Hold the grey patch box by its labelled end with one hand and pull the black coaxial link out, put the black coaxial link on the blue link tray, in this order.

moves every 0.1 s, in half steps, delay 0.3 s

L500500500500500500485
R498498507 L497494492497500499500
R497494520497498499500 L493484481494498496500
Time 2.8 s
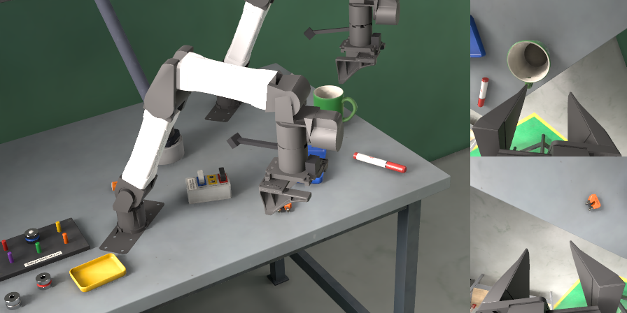C531 R504723577501600500535500594075 L555722717500600500535500594075

R493488541495494498500 L485474459489494493500
R487482564492490494500 L473466429483490495500
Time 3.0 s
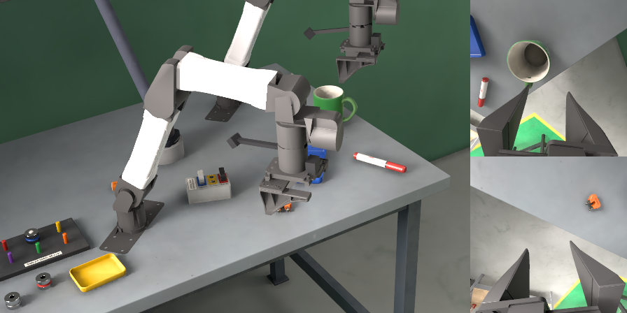C531 R504723578501600500535500594075 L555722717500600499535500594060

R480478580491488493500 L461468403480488499500
R473478586490486491500 L453474392480488505500
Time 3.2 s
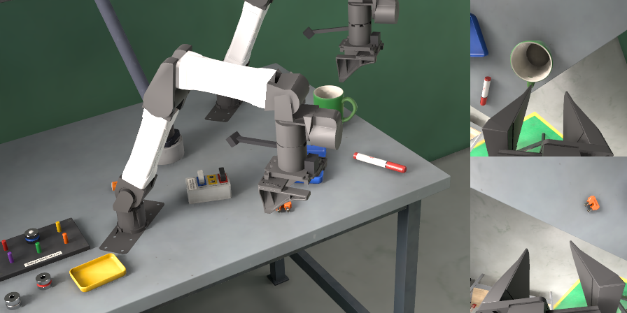C531 R503723580501600500534500594075 L555721715501600498534502594060

R467480591490484489500 L444484384481488511500
R458482591490484489500 L437492382483488517500
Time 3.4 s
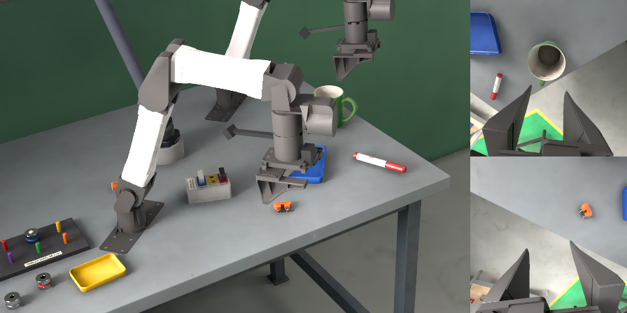C531 R502721586503600497531502595075 L552718707503600492531507595060

R451486588491486486500 L432498388486486520500
R446492581491486486500 L429500396489486523500
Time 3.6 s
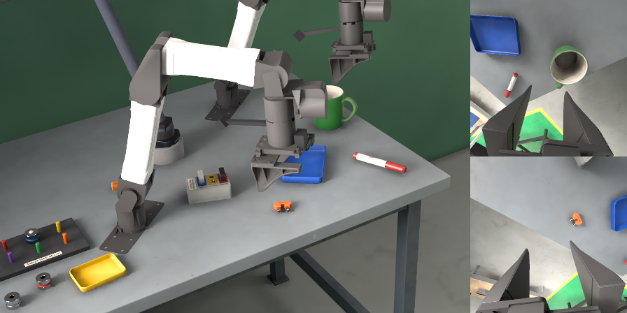C531 R499719595506600495526504596075 L548716697502599486528513595060

R438496575492484484500 L426500401492488524500
R431500574494482483500 L420500401495488527500
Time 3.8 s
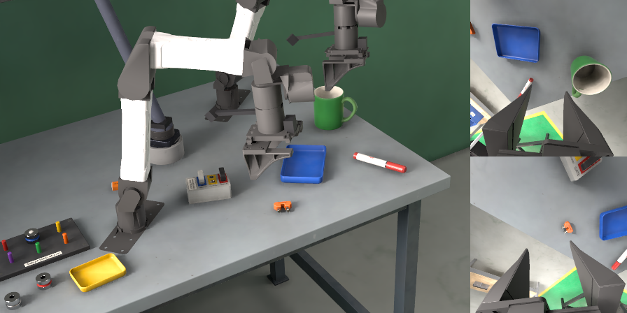C531 R495717604510599492521506598075 L542715686497598480523520595060

R424506567496482482500 L413502406497488529500
R421514558497482480500 L406506410500488530500
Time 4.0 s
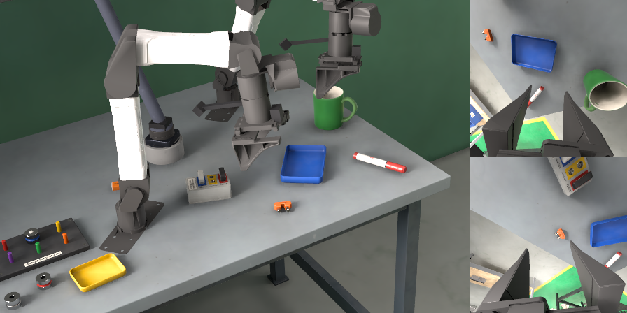C531 R490717611515598490516507598075 L535715677491597477517525595060

R420522550501480478500 L400510417503488531500
R419530542503480478500 L397514420507488531500
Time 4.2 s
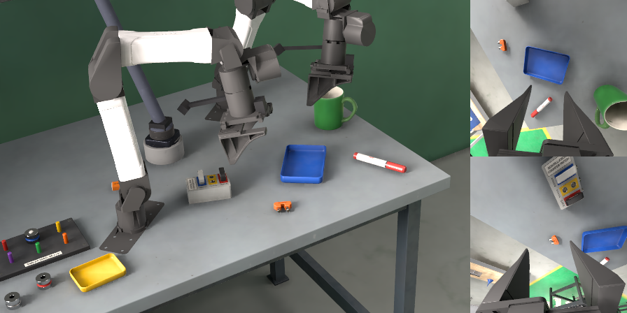C531 R483717618521597490511508599075 L528715668483595475512527595060

R421540535507480478500 L395516427509490531500
R425550527509480478500 L392518430511490532500
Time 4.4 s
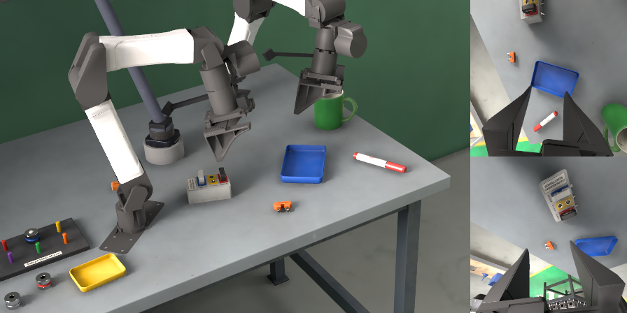C531 R476718624527596491505508600075 L519716660475593474505528596060

R437554520510482480500 L393518438513490531500
R453554512509484484500 L393522445516490528500
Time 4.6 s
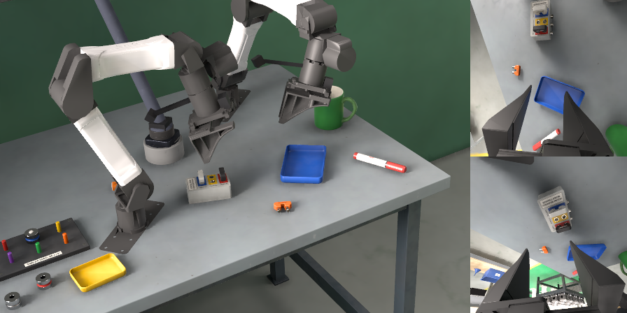C531 R468721628534594495498506600075 L509717653467591476499526597060

R471546508507490489500 L402524457517492524500
R487534505504494494500 L415528465516492520500
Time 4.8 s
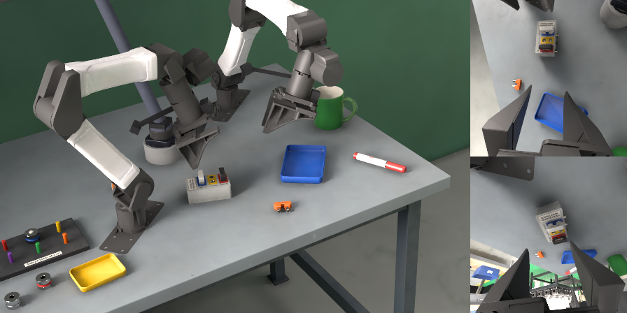C531 R461726630541591500492503600075 L499719646458588478494522597060

R496520501 L439528477512494515500
R500510500 L460524484508496510500
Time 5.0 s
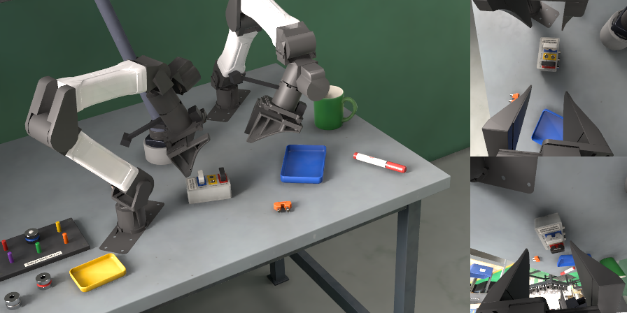C531 R457731631545589505487501599075 L489721642451585481490516598060

L480516492
L490508495
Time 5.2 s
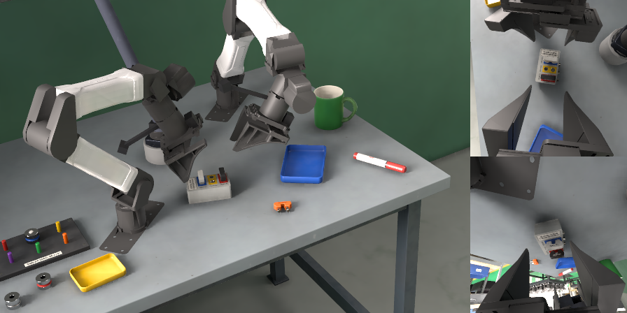C531 R456734632546589507486500599075 L482723639447583484487510599060

L497504497501500502500
hold
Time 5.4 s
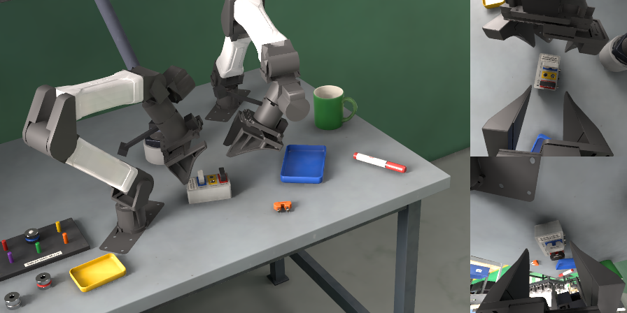C531 R455734632546589507485500599075 L479725638445582486485508599060

hold
R505506502499500498500 L497504499
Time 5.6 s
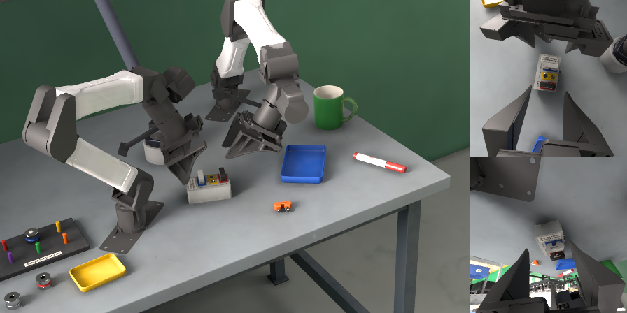C531 R455734632546589507485500599075 L478726638445582486486507599060

R510516505499498496500 L495512498499500504500
R517530507496498495500 L492526496500498506500
